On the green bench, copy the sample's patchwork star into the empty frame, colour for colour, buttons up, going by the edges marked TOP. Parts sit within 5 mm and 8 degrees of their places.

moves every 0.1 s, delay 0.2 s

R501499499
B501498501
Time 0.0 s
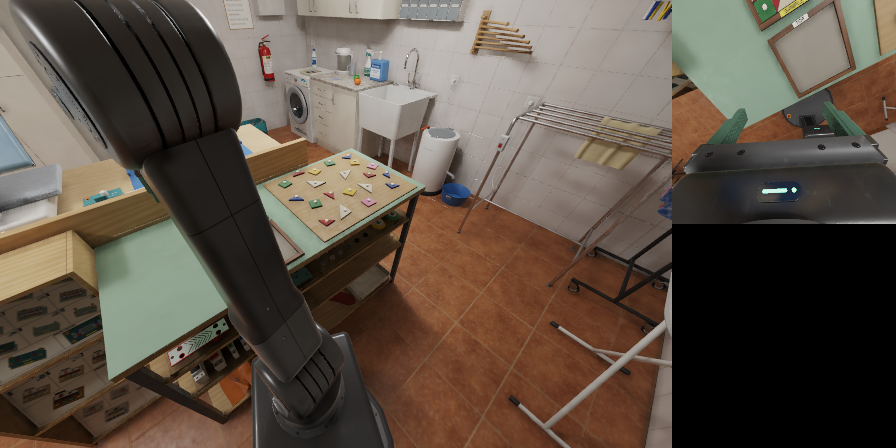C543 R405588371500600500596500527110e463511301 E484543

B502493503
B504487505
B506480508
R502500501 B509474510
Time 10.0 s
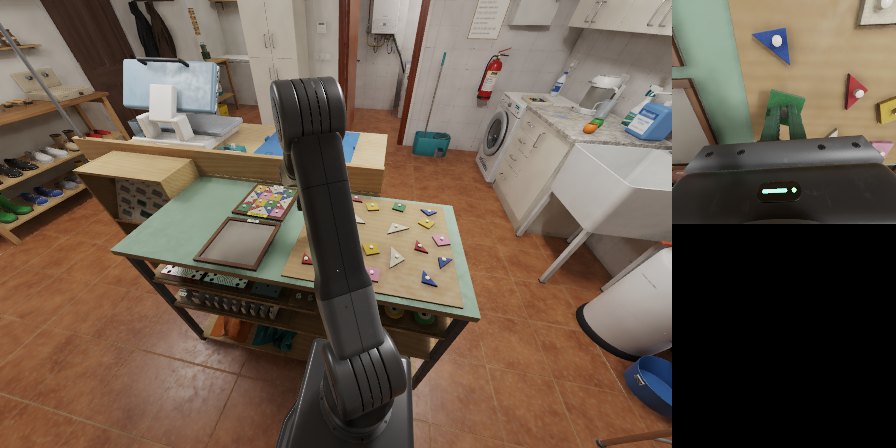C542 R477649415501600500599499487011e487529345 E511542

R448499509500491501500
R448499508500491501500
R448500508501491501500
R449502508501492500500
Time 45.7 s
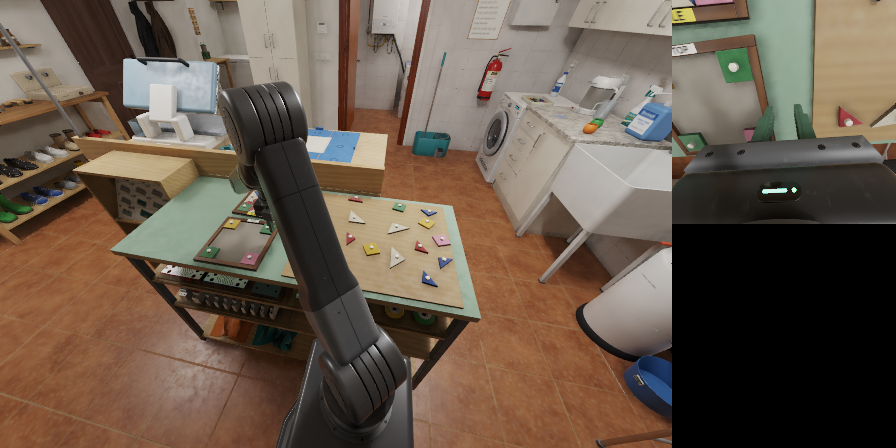C542 R448648404499600500598501478028e473530339 E511542

R549499475
R549499475
R548500476500499500500
R548500476
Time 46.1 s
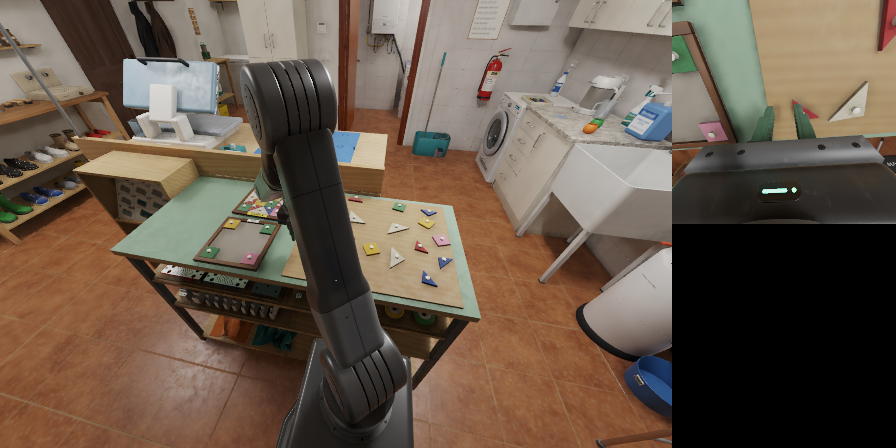C542 R469648393500600501598501479028e483522332 E511542

R548501476
R545504477
R534510482
R521514489
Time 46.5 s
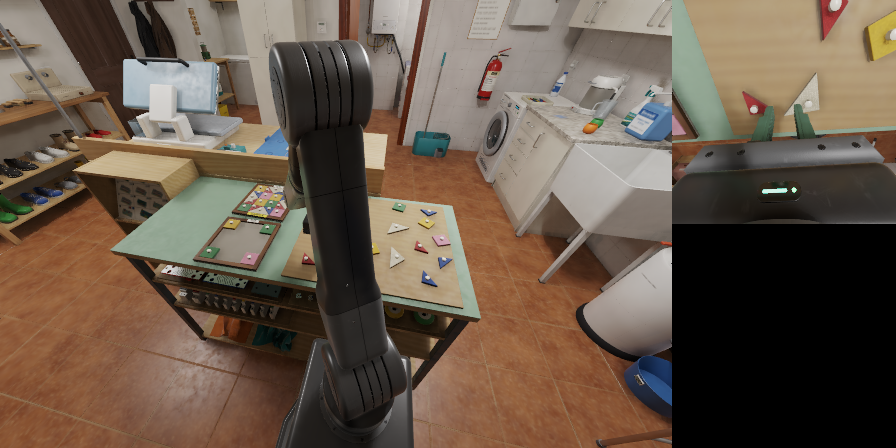C542 R490649383499600501598501480028e493517326 E511542

R509510495
R503503498
hold
hold
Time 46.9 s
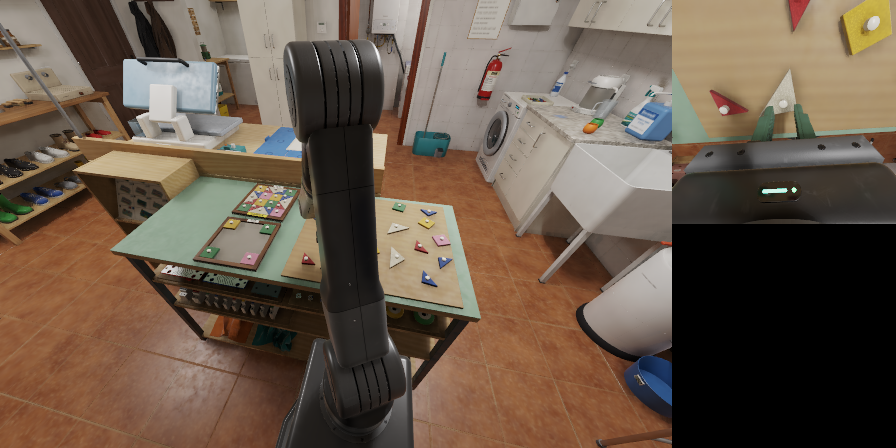C542 R498653378499600500598501480028e497517327 E511542

hold
hold
R499500500
R499500501
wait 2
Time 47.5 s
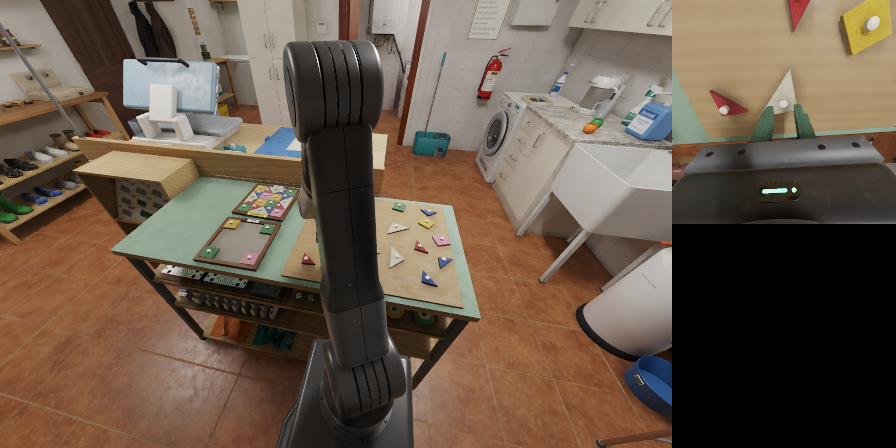C542 R498653379500600500598500480028e497517327 E511542

hold
R500504499
R500508499
R501511499
R501513499
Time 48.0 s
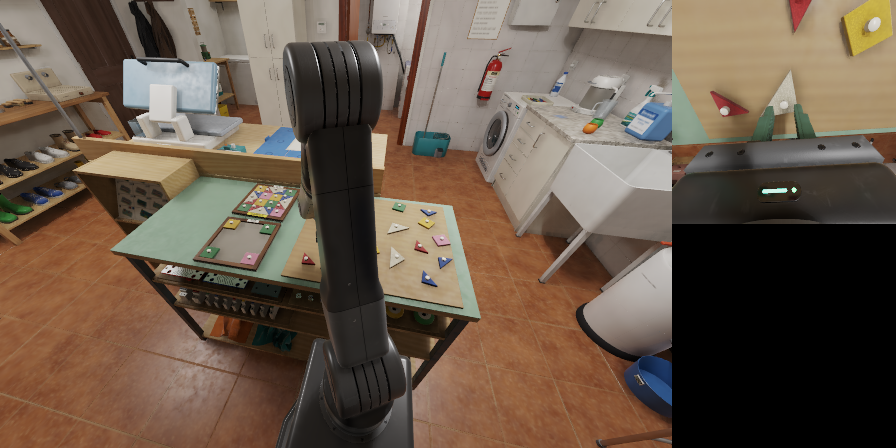C542 R498654379500600501598501480028e496518328 E511542

R500512499
R500509499
hold
R501501499
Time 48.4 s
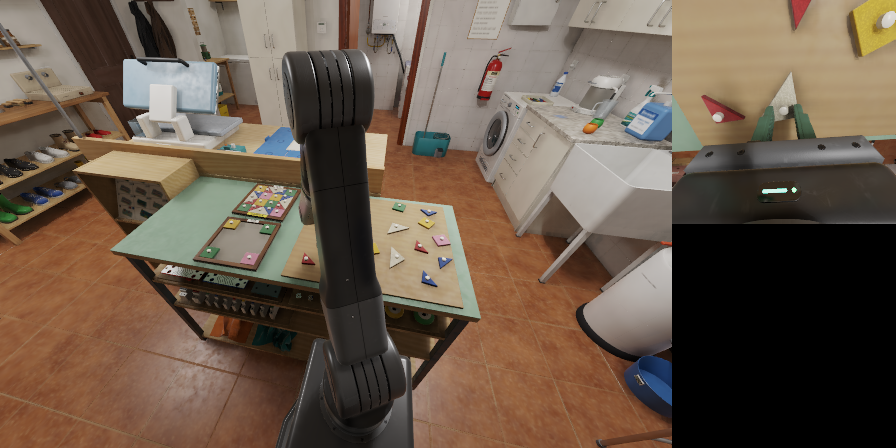C542 R498660379500600500598500480028e495521333 E511542

hold
hold
R500499499500500500472
hold
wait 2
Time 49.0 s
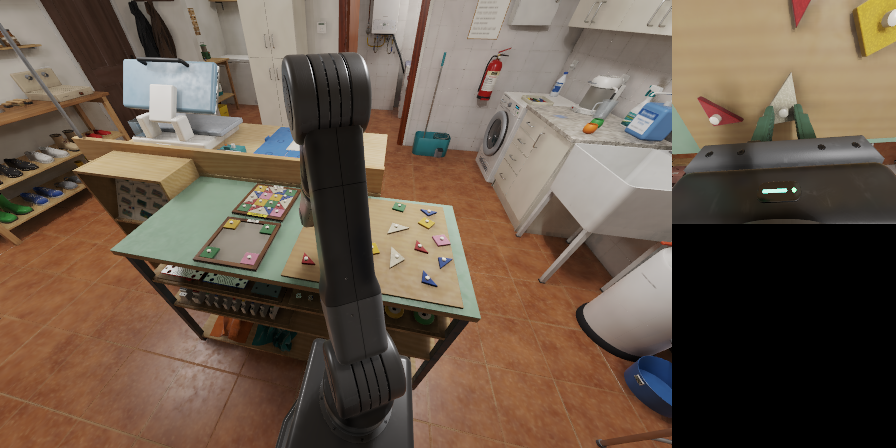C542 R498661379500600500598500480028e495521334 E511542

hold
hold
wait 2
R499488500
R496476501500499500500
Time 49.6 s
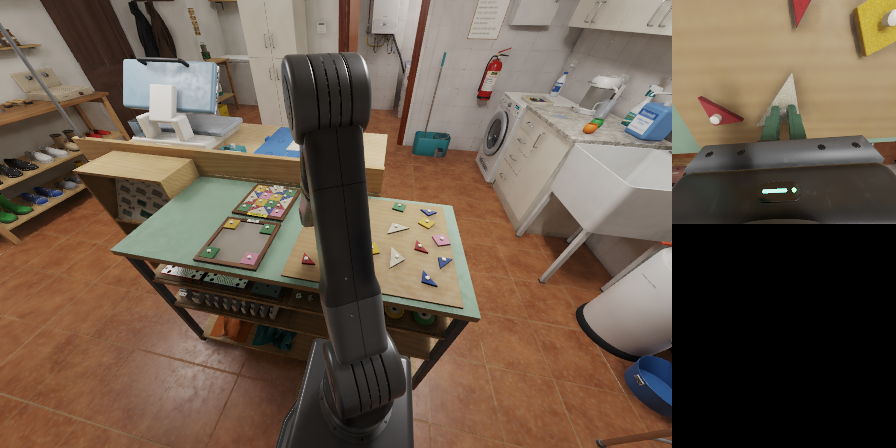C542 R498660379500600500598500480011e495521334 E511542

R482471504500497500500
R467474509500495500500
R457484512500493500500
R452494514500491500500
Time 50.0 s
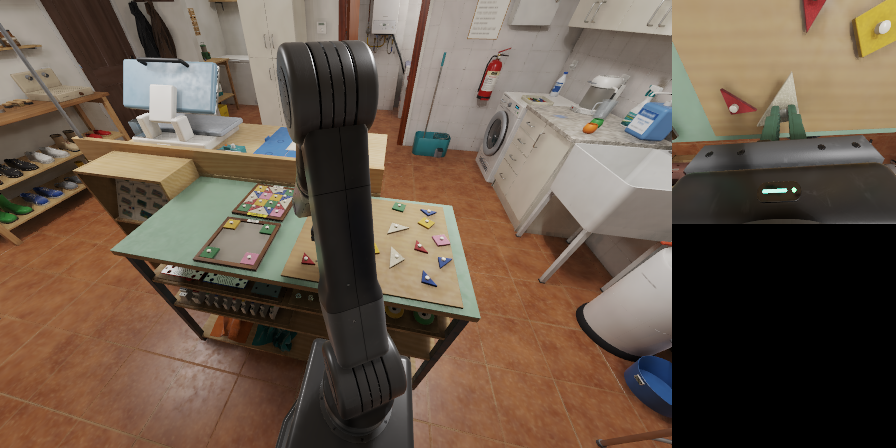C542 R492651381500600501598500483011e495517327 E511542

R450499515499490500500
R450500515500491501500
R451500514500491501500
R451499513500491501500
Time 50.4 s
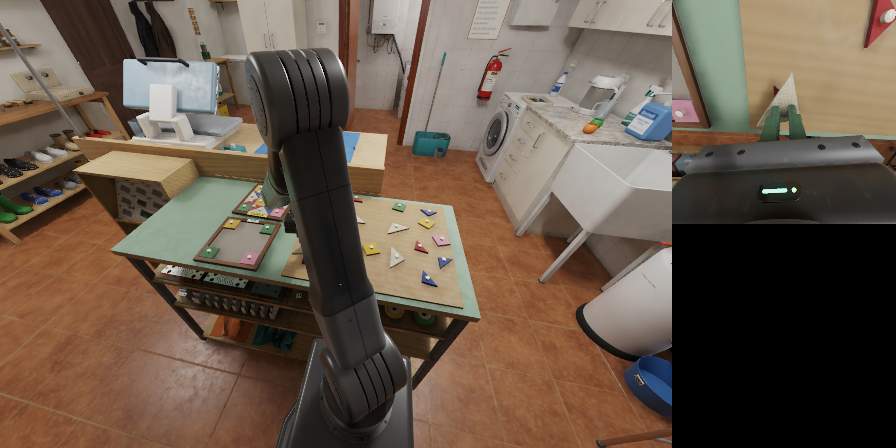C542 R468648388500600500600500498011e484520328 E511542

R451499514500491501500
R451500515500490500500
R451500514500490500500
R451499514501491501500
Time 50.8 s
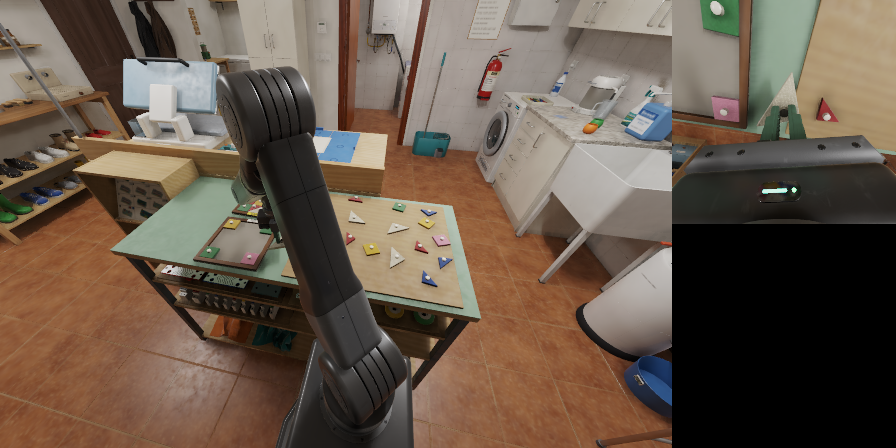C542 R449648394500600500599500510011e476524331 E511542

R451499514501491501500
R451499514500491501500
R451499514500491501500
R451499514500490501500
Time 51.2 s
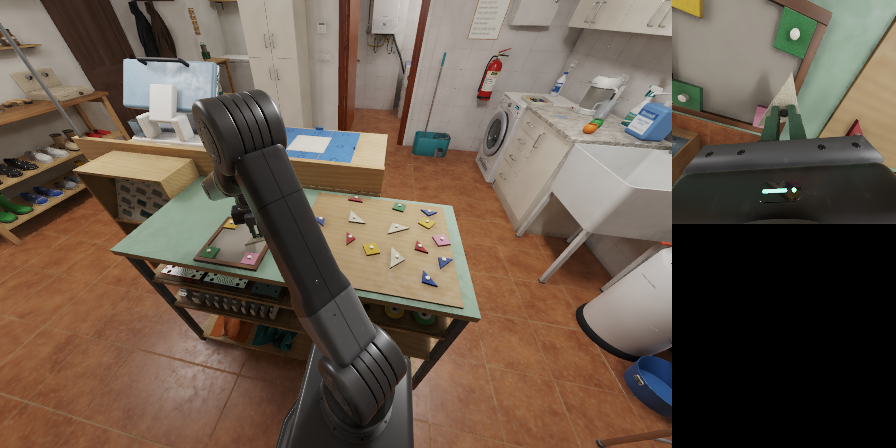C542 R427648400500600500597499524011e465532336 E511542

R451499514500490500500
R451500514500491500500
R452503514501492501500
R456507513501494501500
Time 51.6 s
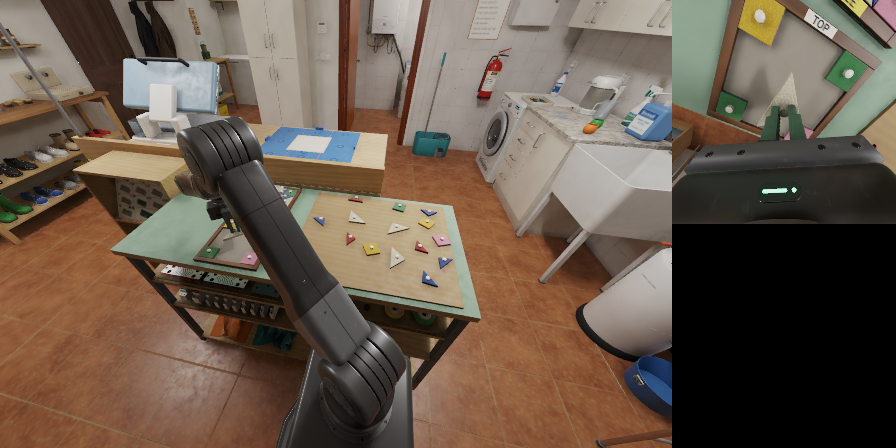C542 R405648407501600499592500538011e453543340 E511542

R468513508
R483517504500499500500
R494511502
hold
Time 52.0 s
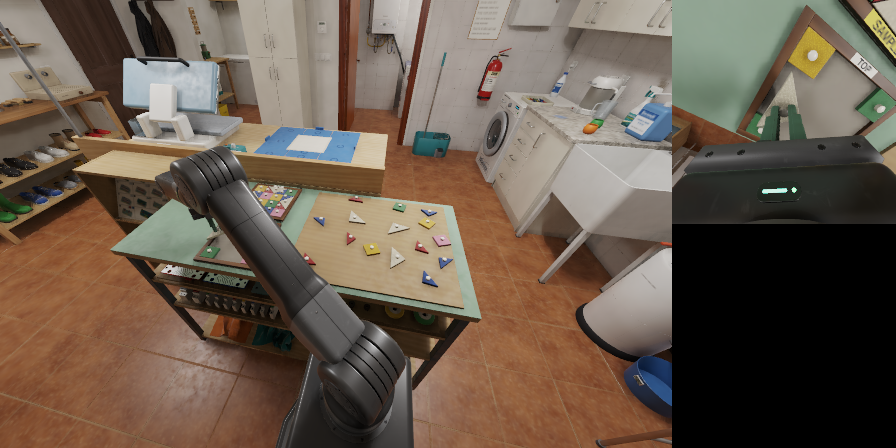C542 R388653412501600500589500545011e442557344 E511542

R501499499
hold
hold
hold
R501499498
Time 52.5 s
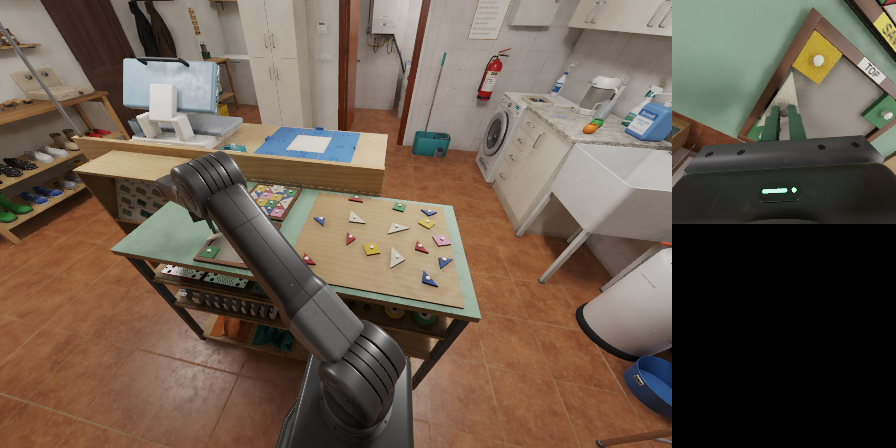C542 R387655412500600500589500545011e440560345 E511542

R502498498
hold
hold
hold
R500504500
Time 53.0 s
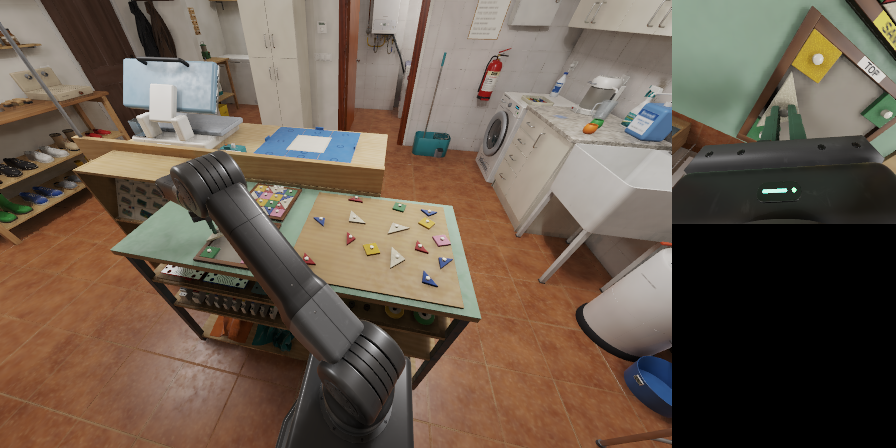C542 R388655412500600500589500545011e440559345 E511542

R500509500
R500511500
R500510500
R500508499
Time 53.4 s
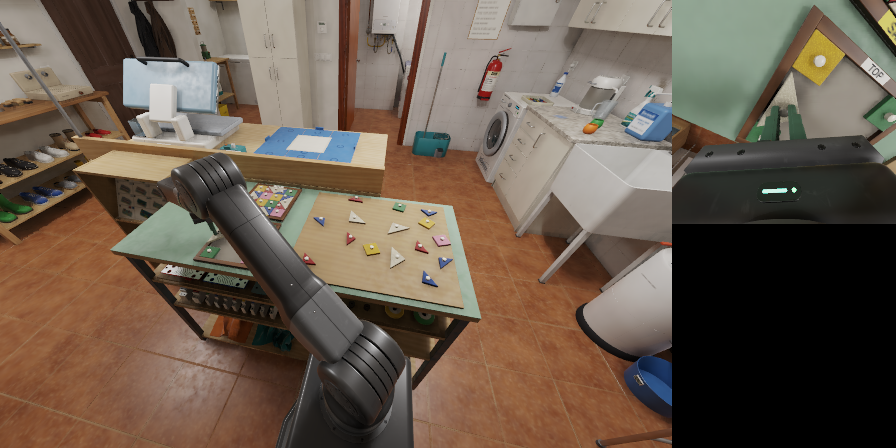C542 R387658412500600500589500545011e440561346 E511542

R499504499
R499502499
R500502499
hold
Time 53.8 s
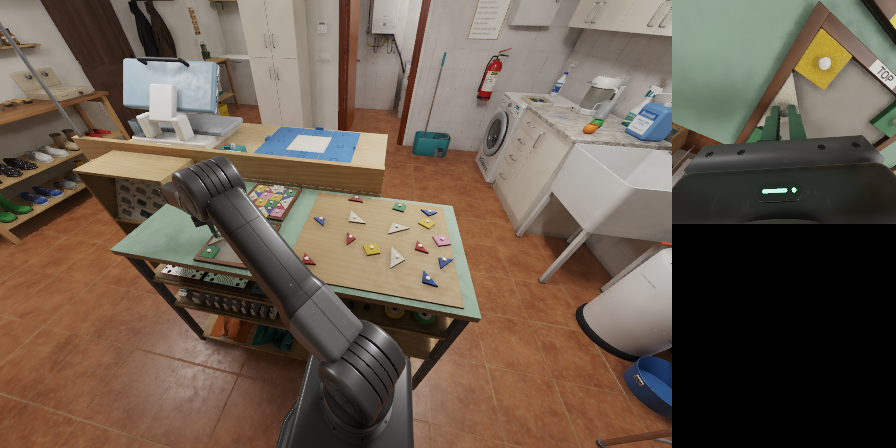C542 R387661413501600500589500545011e439563346 E511542

hold
hold
R501500499500500501517
hold
hold
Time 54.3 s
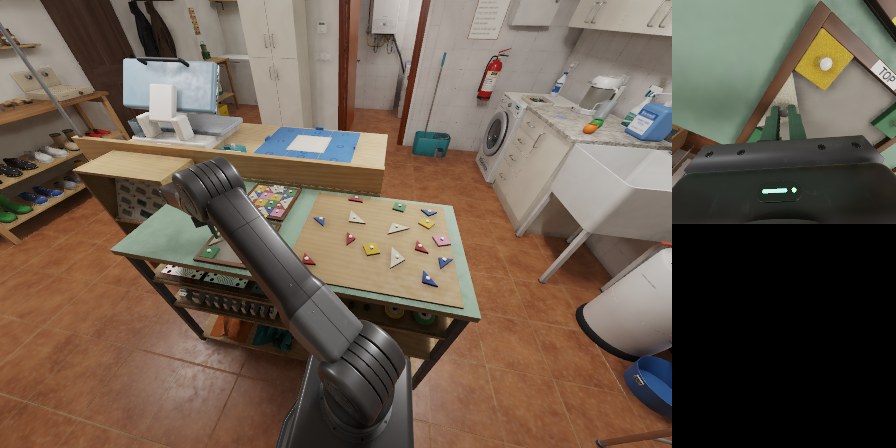C542 R387662413500600500589500545011e439563347 E511542

hold
hold
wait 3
R501486500
R505473500
